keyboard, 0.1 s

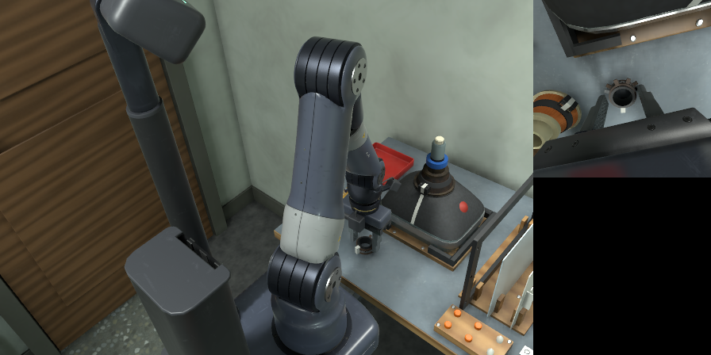R 114 933 798, 0 100 -1, 75 0 -66, 51. Camera 960, -9 66 75, 99 13 0

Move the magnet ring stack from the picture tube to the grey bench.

> z6
